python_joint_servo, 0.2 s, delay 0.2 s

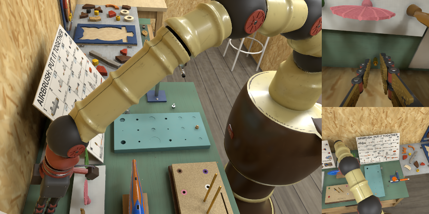R joints -24 52 17 57 -8 34 20, 826 332 48, 35 7 -93, -17 99 1, 22. Torso joints 256. Base. Camera 618 656 713, -13 -72 -68, -99 9 10
arm.servo_j([-0.420, 0.902, 0.298, 0.992, -0.145, 0.594, 0.357])
arm.gripper.move(0.022)
torso.move(0.256)
base.move(0.000, 0.000, 0.000)

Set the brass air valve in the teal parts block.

arm.servo_j([-0.419, 0.939, 0.297, 0.964, -0.149, 0.579, 0.361])
